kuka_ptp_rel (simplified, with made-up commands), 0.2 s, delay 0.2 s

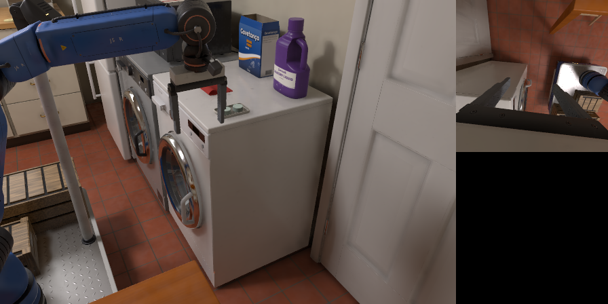R joints -71 15 69 6 96 75, 462 574 217, -10 4 -99, -6 -100 -3, 116. Camera 1254 238 664, -75 40 -53, 47 88 0

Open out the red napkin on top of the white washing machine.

PTP_REL {A1 -2.97, A2 1.68, A3 -2.29, A4 2.08, A5 0.06, A6 4.25}
GRIP(110.0)
